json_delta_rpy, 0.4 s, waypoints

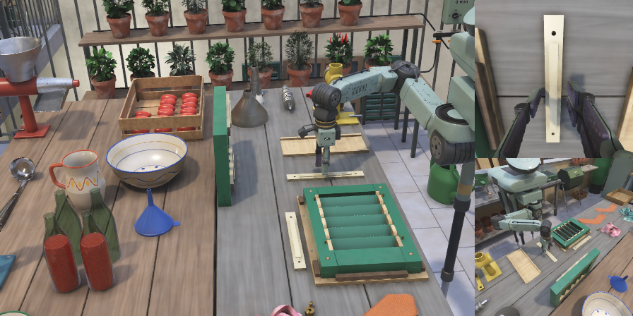R 579 -144 906, 0 0 -100, -1 -100 0, 42. Base. Camera 866 1417 1848, 0 -87 -50, -100 3 -5

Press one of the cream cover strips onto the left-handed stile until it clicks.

{"arm": {"position": {"x": -6.0, "y": 0.7, "z": -25.3}, "rotation": {"roll": 0.0, "pitch": 0.1, "yaw": -0.1}}, "base": {"forward": -0.1, "left": 0.0, "turn_left": 0.0}}
